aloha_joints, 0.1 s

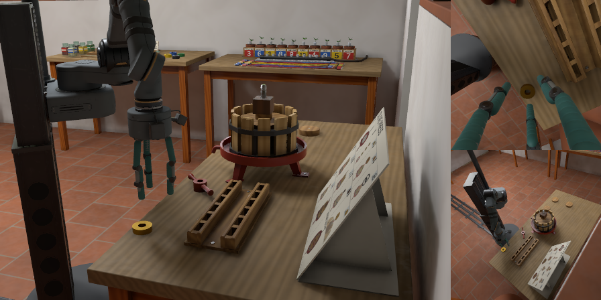R joints 44 43 41 104 -12 40 19, 188 -487 97, -1 -1 -100, 90 -43 -1, 66. Torso joints 734. Base. Camera 12 -1556 556, 30 90 -32, 95 -33 -2
[0.769, 0.752, 0.718, 1.820, -0.202, 0.693, 0.339, 0.51, 0.734, 0.000, 0.000, 0.000]

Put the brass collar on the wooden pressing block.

[0.876, 0.697, 0.786, 1.800, -0.165, 0.636, 0.303, 0.51, 0.734, 0.000, 0.000, 0.000]
